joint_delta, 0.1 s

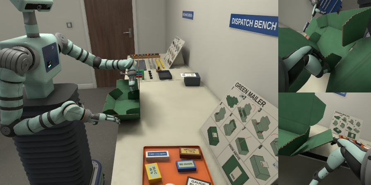R joints -13 13 0 126 42 -62 41, 392 -227 47, 29 45 -85, 95 -24 20, 81, tips 13 -31 89, 17 110 90, 3 110 91. L joints 44 31 -32 76 100 -85 -40, 526 126 52, 14 0 -99, 0 100 0, 0, tips 16 -35 90, 16 -47 91, 5 -37 53. Torso joints 299. Base. Camera 562 -1056 585, 0 91 -41, 100 -2 -5

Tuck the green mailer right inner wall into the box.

R491493493504484526485500t499500500i500500500m500500500 L500500500499499500499500t502486490i503515490m500499499 B500500500
